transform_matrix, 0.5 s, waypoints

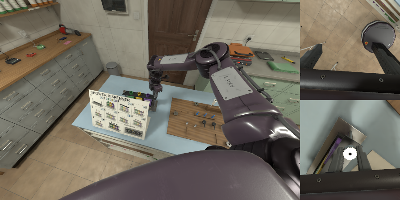R 606 -214 161, 0 0 -100, -98 -19 0, 24. L 326 485 457, 0 0 -100, 0 -100 0, 110. Base. Head -17 52. Camera 128 -21 750, 59 -19 -79, -30 -95 0
right matrix: 0.191 -0.982 0.001 0.606 -0.982 -0.191 -0.005 -0.214 0.005 0.000 -1.000 0.161; gripper: 0.024
left matrix: 1.000 0.000 -0.002 0.326 0.000 -1.000 -0.002 0.485 -0.002 0.002 -1.000 0.457; gripper: 0.110
base: 0.000 0.000 0.000
head: -0.304 0.906

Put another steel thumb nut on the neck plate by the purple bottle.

right matrix: 0.191 -0.982 0.001 0.606 -0.982 -0.191 -0.004 -0.214 0.004 0.000 -1.000 0.155; gripper: 0.000
left matrix: 1.000 0.000 -0.001 0.326 0.000 -1.000 -0.001 0.484 -0.001 0.001 -1.000 0.457
head: -0.301 0.906
